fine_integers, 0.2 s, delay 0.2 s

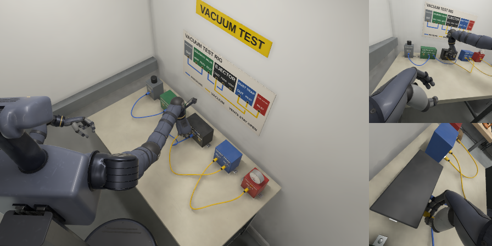R 562 -404 56, 28 19 -94, -77 -55 -34, 7, tips 14 34 124, 25 57 125, 6 56 126, -10 43 56, -22 42 51. L 481 92 131, -41 -62 -67, -76 64 -13, 26, tips 15 -26 124, 24 -67 125, 6 -67 125, -10 -40 66, -22 -39 60. Base. Camera -289 -429 1246, 61 1 -79, 3 -100 1
56238,-40441,5579,-25125,12980,-2311,715,1390,3431,12386,2473,5706,12532,565,5587,12554,-1001,4337,5576,-2202,4227,5087,48056,9204,13129,9441,-21819,5818,2616,1521,-2628,12439,2380,-6740,12532,640,-6748,12519,-1002,-4014,6570,-2167,-3878,6005,0,0,0

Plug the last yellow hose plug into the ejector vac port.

57149,-41344,5745,-24982,13169,-2376,0,1788,5763,11496,2181,4544,12049,520,4428,11982,-1031,4276,5599,-2150,4183,5119,48065,9196,13131,9441,-21820,5814,2614,1512,-2632,12441,2375,-6726,12528,664,-6752,12539,-1007,-4010,6560,-2145,-3881,6009,12,0,4
